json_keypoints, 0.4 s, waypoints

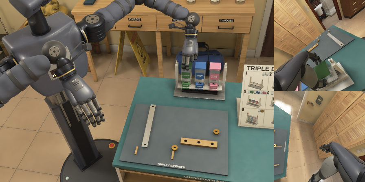R 484 -58 446, 0 0 -100, 100 0 0, 96, tips 15 -12 123, 21 106 124, 4 106 125, -13 107 122, -28 104 102. L 336 556 189, 0 -2 -100, -61 80 -2, 57, tips 15 -10 124, 24 -82 125, 6 -83 125, -10 -43 56, -22 -42 51. Base. Camera 1115 -274 1123, -60 39 -70, 63 77 -12
{"right": {"points": [484.0, -58.3, 565.6, 425.9, -58.2, 445.7, 541.9, -58.3, 445.6], "thumb": [14.9, -12.0, 123.1], "index": [21.1, 105.6, 124.2], "middle": [3.9, 106.3, 125.3], "ring": [-12.5, 106.7, 121.6], "little": [-28.2, 104.4, 102.2]}, "left": {"points": [335.5, 558.4, 308.7, 312.5, 586.8, 188.1, 359.2, 525.5, 189.4], "thumb": [14.7, -10.5, 124.4], "index": [23.9, -82.5, 125.4], "middle": [6.3, -82.6, 125.0], "ring": [-10.1, -42.8, 56.2], "little": [-21.9, -41.6, 51.4]}, "base": [0.0, 0.0, 0.000]}

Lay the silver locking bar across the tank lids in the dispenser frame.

{"right": {"points": [483.9, -58.3, 565.3, 425.8, -58.2, 445.4, 541.8, -58.2, 445.3]}, "left": {"points": [334.7, 559.1, 338.4, 311.1, 588.2, 217.8, 359.0, 525.2, 219.1], "thumb": [14.7, -9.5, 124.4], "index": [23.9, -83.5, 125.4], "middle": [6.3, -83.6, 125.0], "ring": [-10.0, -41.1, 64.4], "little": [-21.1, -38.7, 58.0]}}
